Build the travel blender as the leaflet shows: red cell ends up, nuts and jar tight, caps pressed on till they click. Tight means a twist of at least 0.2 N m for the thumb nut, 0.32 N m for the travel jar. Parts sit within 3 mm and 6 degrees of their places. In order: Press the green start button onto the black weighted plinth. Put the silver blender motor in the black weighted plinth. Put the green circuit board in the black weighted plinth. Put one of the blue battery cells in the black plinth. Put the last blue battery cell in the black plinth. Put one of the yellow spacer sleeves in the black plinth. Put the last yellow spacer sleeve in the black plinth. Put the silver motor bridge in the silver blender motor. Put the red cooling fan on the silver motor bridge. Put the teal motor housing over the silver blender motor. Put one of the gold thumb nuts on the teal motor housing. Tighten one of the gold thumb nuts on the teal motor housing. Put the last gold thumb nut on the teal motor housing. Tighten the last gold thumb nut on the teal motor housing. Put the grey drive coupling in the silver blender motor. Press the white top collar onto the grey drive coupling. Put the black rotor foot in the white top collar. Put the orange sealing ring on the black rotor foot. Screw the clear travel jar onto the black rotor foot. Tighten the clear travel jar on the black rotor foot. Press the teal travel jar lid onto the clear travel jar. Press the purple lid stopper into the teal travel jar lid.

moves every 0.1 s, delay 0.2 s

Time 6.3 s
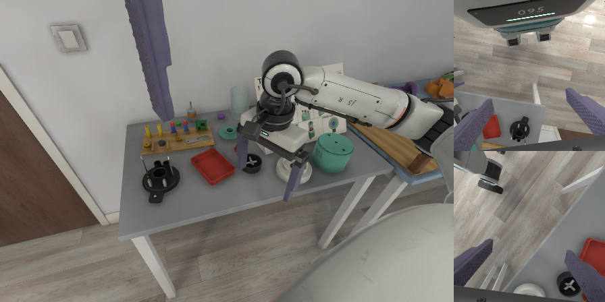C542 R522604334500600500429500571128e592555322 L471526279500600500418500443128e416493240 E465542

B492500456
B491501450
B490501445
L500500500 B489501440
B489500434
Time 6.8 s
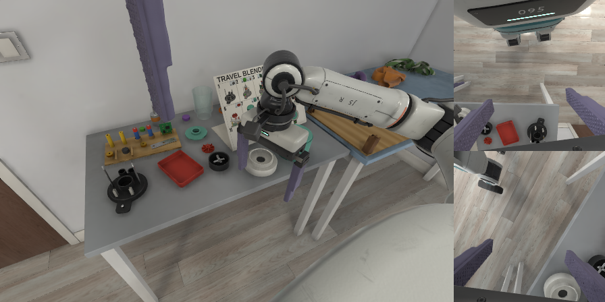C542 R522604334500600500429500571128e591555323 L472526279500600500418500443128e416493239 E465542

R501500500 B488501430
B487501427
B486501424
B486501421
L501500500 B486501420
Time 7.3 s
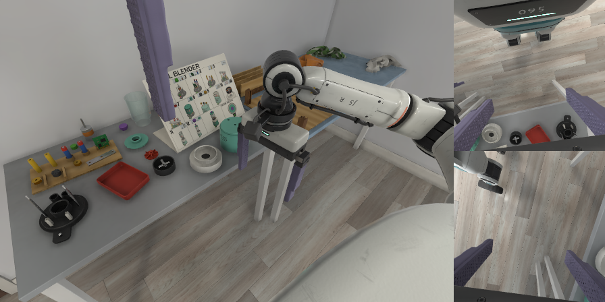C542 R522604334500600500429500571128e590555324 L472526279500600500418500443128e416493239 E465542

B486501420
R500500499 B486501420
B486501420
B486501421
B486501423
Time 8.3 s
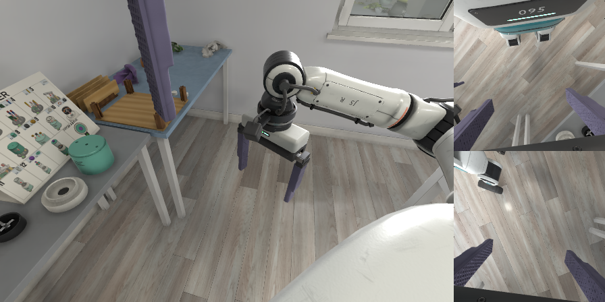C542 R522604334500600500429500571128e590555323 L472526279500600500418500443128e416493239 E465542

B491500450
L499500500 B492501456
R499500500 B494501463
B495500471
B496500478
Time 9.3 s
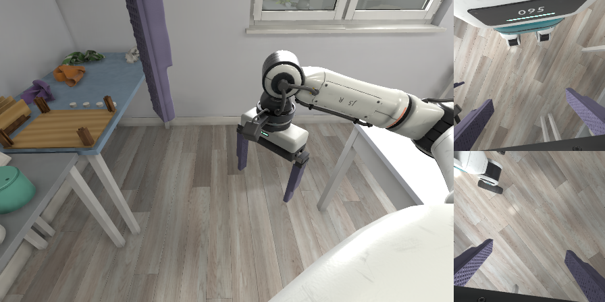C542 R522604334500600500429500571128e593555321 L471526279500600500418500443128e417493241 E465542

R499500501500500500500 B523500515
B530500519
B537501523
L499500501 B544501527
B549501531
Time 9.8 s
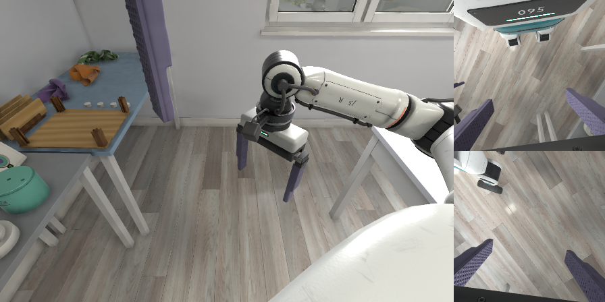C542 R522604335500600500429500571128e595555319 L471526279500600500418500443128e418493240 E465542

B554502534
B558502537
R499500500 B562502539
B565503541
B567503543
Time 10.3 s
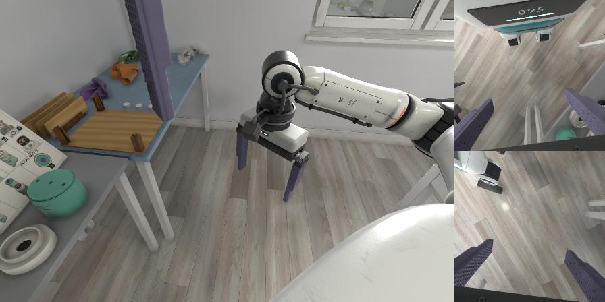C542 R522604334500600500429500571128e597555317 L471526279500600500418500443128e419493239 E465542

R499500500 B569503544
B569503544
B569503543
B567502542
B565502542
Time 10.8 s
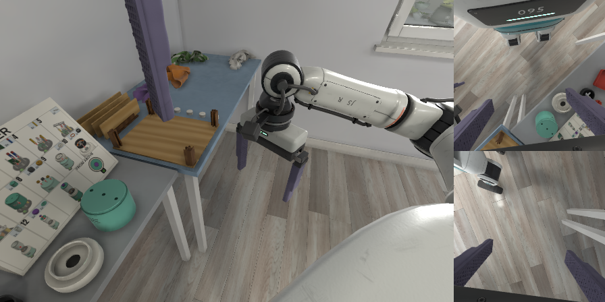C542 R522604334500600500429500571128e597555316 L471526279500600500418500443128e419493239 E465542

B563503540
B559502537
B555502535
B550501532
B544501528
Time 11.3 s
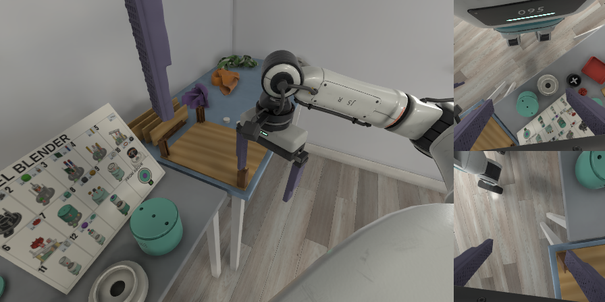C542 R522604334500600500429500571128e596555317 L471526279500600500418500443128e419493239 E465542

B538501524
B531501520
B524500515
R502500499 B517500511
B510500506
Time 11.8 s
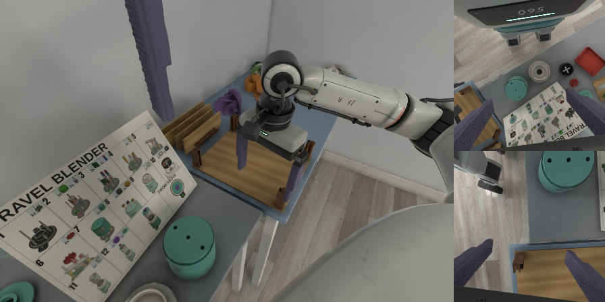C542 R522604334500600500429500571128e595555319 L471526279500600500418500443128e418493240 E465542

hold
hold
hold
E500491
E500473
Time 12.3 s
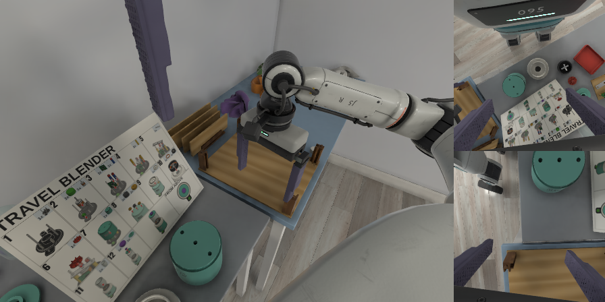C542 R522604334500600500429500571128e593555321 L471526279500600500418500443128e416493241 E465542

E500447
E500419
E540433
E589459
E632485
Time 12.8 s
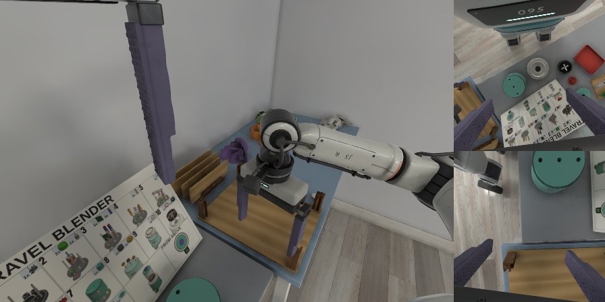C528 R523610332500600500430500571128e594561318 L472532277500600500418500443128e417499239 E466528

E655495
E665499
E667500
E662500
E609542
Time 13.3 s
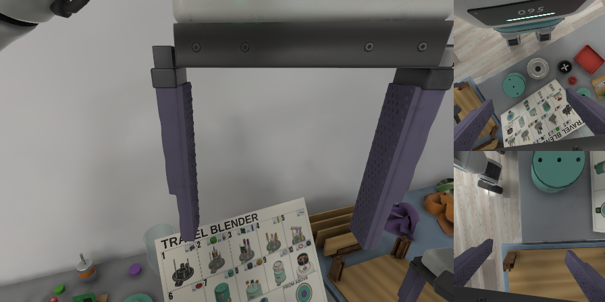C523 R590612287500600500497500600128e632563228 L515534282500600500401500515128e449501292 E509523

E557578
E520595
E506583
E502558
hold
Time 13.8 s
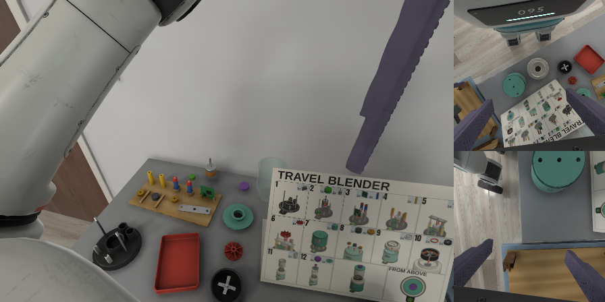C540 R608605241500600500543500590128e619556169 L539527270500600500419500559128e485494309 E536540

hold
hold
hold
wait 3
L497505506500499500500e492498504
L492511514501497500492e481496509
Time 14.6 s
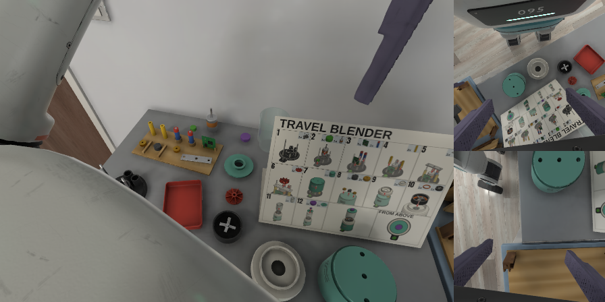C549 R608601242500600500544500590128e619553170 L539523272500600500419500559128e485491311 E536549

L486519525501494500500e467495515
L481528535501492499486e456495518
L477532540501491499500e451498518
L476534543501490499494e456508519
L476534544501490499500e461517521
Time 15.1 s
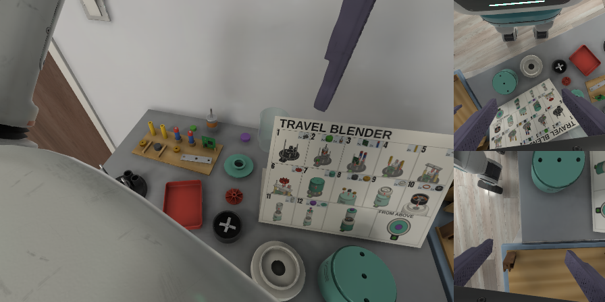C549 R608601242500600500544500590128e619553170 L534532283501600502415500552114e472489317 E536549

L476535544501490500493e464522520
L476534543502490500500e466523516
L476534543502490500494e466524513
L476534544502490500500e466524510
L476535544502490500493e468524508
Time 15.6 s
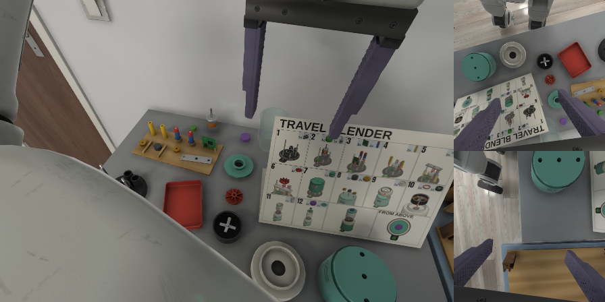C549 R608601242500600500544500590128e619553170 L520552307502600504406500535101e449498328 E536549

L475535543502490500500e469523505
L476535543503490500494
L476534543503490500500
L476534544502490500493
L476534544502490500500
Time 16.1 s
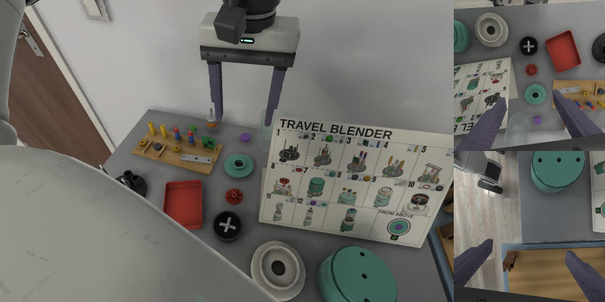C549 R608601242500600500544500590128e619553170 L506571331501600507401500515082e431511332 E536549

L476535544502490500494
L476535544503490500500e484514497
L476534544503490500493e490511498
L476533544502490500500
L476534544502490500494
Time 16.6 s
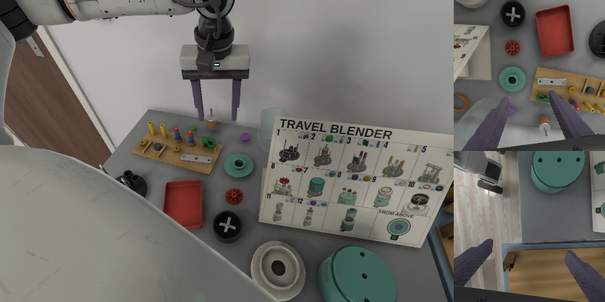C549 R608601242500600500544500590128e619553170 L493591356499599510400500496069e420522331 E536549

L476535544503490500500
L476534544503490500494
L476534544503490500500
L477534544503490500493
L477534544503490501500
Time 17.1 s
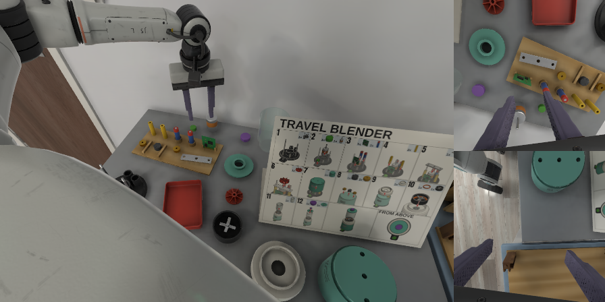C549 R608601242500600500544500590128e619553170 L478611380497599513403500477050e419530332 E536549

L479534542502490501500
L485535533502493500500
L491534522502495500500
L496526511
L501517503502500499503
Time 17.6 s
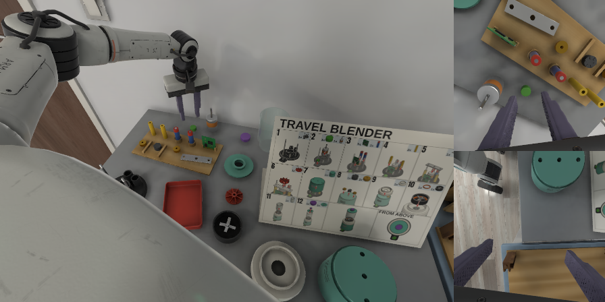C549 R608601242500600500544500590128e619553170 L466631403492599514408499460043e429539335 E536549

L503508500
hold
hold
L501500500500500500503
L500500500500500500503
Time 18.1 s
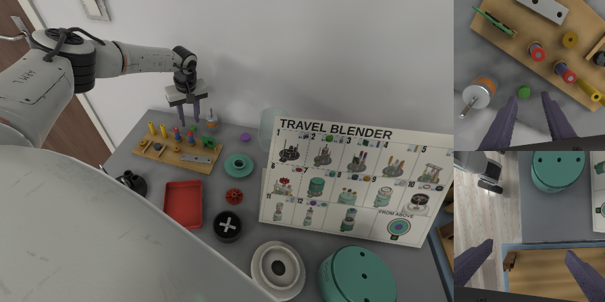C549 R608601242500600500544500590128e619553170 L464639405492598516409500458043e432544336 E536549

L500500500500500500503
L501500500500500500495
Le503496501
L500500500
hold
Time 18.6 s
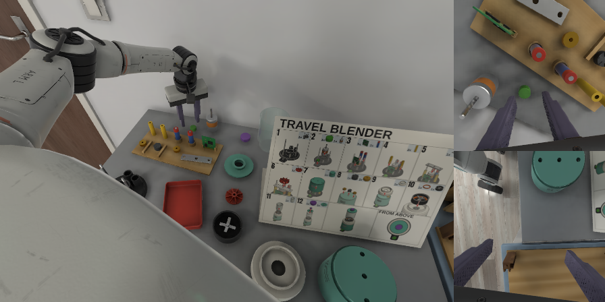C549 R608601242500600500544500590128e619553170 L465639405492598516409500458046e433544336 E536549

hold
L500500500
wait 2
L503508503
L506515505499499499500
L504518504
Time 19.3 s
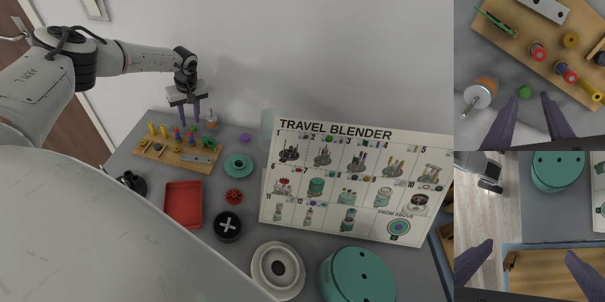C549 R608602242500600500544500590128e619553170 L465639405492598516409500458041e433543336 E536549

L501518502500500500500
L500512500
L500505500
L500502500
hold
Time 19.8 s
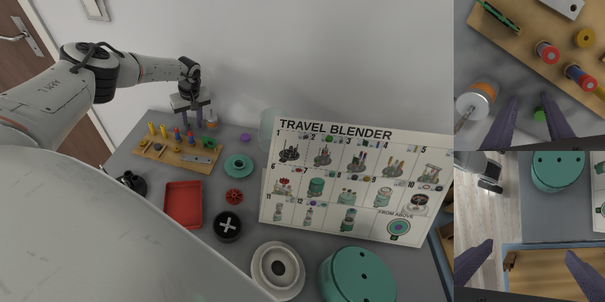C549 R608602242500600500544500590128e619553170 L466648407493599515410500457041e440550336 E536549

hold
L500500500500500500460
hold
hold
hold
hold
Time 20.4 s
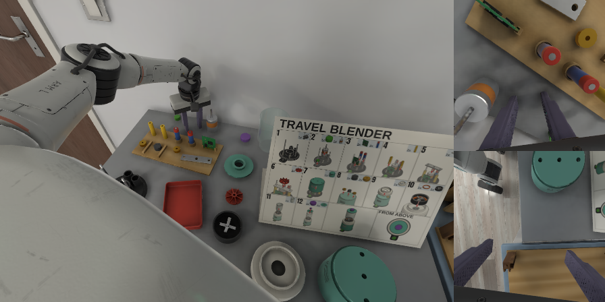C549 R608602242500600500544500590128e619553170 L466648407493599515409500457041e440550336 E536549

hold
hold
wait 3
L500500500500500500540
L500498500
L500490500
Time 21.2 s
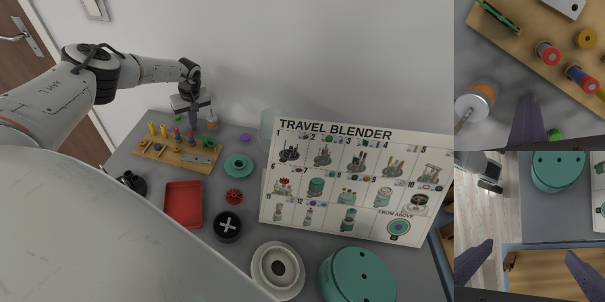C549 R608602242500600500544500590128e619553170 L466648407493599515409500457000e440550336 E536549

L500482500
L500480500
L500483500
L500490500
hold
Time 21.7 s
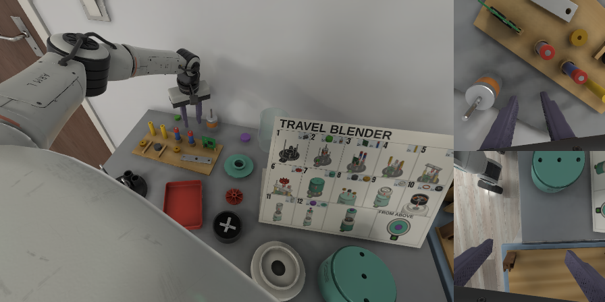C549 R608602242500600500544500590128e619553170 L466641407493599515409500458040e437546336 E536549

hold
hold
L495500503502505501500
L488501509503511501500
L477501517506520501500
L470502522508527502500
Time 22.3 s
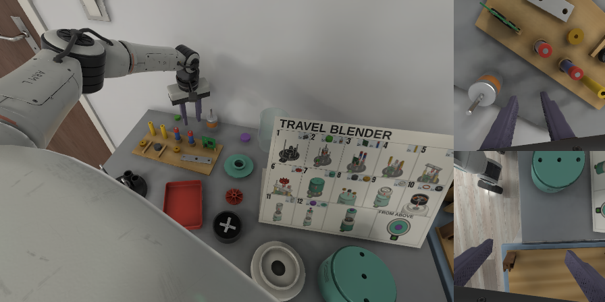C549 R608602242500600500544500590128e618553170 L465639407493598517408500460040e435544336 E536549

L469502522509528501500
L473501520508526500500
L481501515506519500500
L489500509504511500500
L495500504502505500500
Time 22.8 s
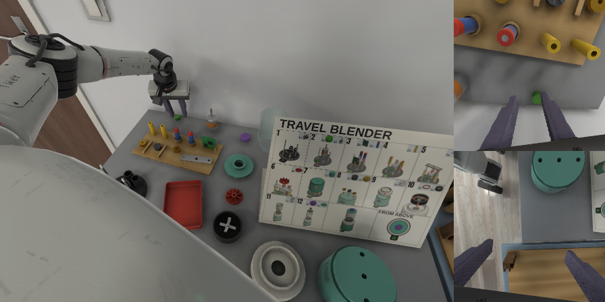C549 R608602242500600500544500590128e619553170 L451640418502595531400500506040e424546333 E536549

hold
hold
L500500500500500500500
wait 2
L501506506
L502513510
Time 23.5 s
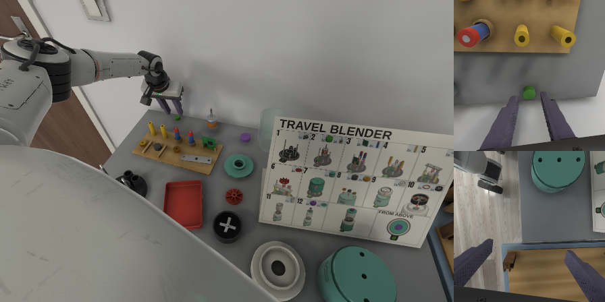C549 R608602242500600500544500590128e619553170 L448640421506594534401500516040e422547332 E536549

L503517507
L501516504
L500511501500500501500
L500505500
L500502500
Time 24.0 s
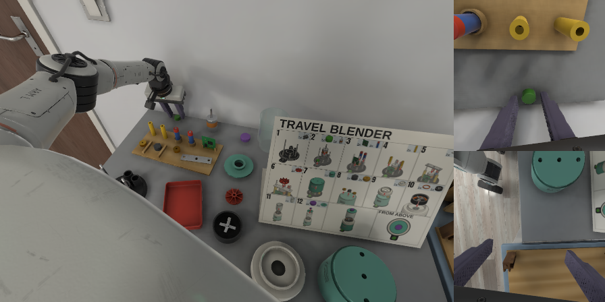C549 R608602242500600500544500590128e619553170 L448647424506594534401500516040e430553333 E536549

hold
hold
L500500500500500500460
hold
hold
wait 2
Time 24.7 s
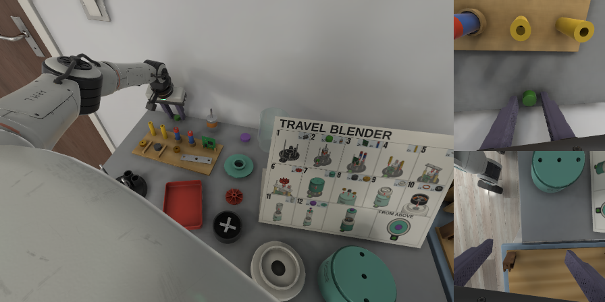C549 R608602242500600500544500590128e619553170 L449648424505594534401500516040e431554334 E536549

hold
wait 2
L499492498
L498483493500499500500
L494475484500494500500
L490470475500488499500
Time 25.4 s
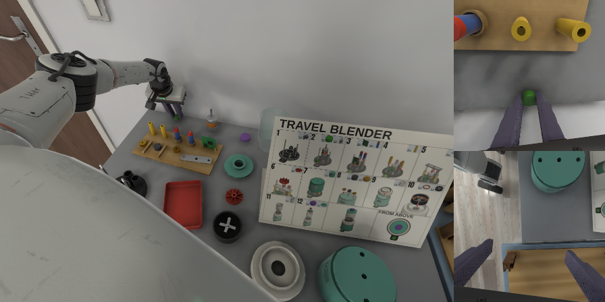C549 R608602242500600500544500590128e619553170 L448646423505594534401499516024e430553333 E536549

L486468466500481499500
L482468457499473500500
L479472449498467500500
L477479445499463500500
L476485443499462500500
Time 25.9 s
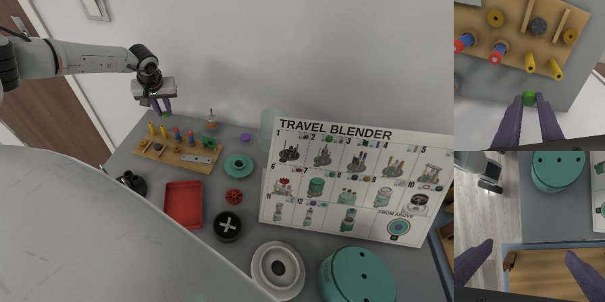C549 R608602242500600500544500590128e619553170 L441629405493594535402500480024e407539326 E536549

L476488441498461500500
L476489440498461500500
L476488440499461500500
L476489439499461501500
L477489439498461500500
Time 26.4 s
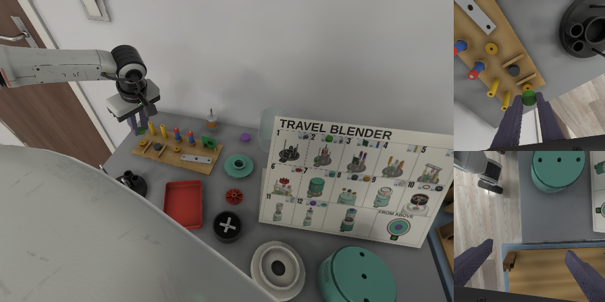C549 R608602242500600500544500590128e619553170 L428621373473594522440501420024e392537314 E536549

L478491438498460500500e483502474
L479493437498460500500e482504471
L481499441498463500500e483505469
L482507447498466500500e485503470
L485521455498471500500e489503474
